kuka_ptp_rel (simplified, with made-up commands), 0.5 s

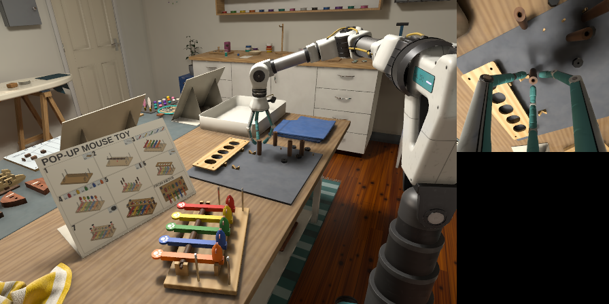R joints 108 77 -123 85 -85 72 76, 482 -512 77, 0 0 -100, -34 94 0, 32, tips 0 -23 199, 19 11 200, -20 12 200. Torso joints 337. Base. Camera 313 690 612, 23 -87 -44, -97 -23 -4

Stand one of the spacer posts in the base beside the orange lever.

PTP_REL {A1 -0.90, A2 -0.28, A3 0.01, A4 -0.29, A5 0.12, A6 -0.82, A7 -0.03}
GRIP(14.1)
SET_thumb({thumb_x 0.0, thumb_y 7.4, thumb_z 0.0})
SET_index({index_x -8.2, index_y -4.0, index_z 0.0})
SET_middle({middle_x 8.1, middle_y -4.0, middle_z 0.0})
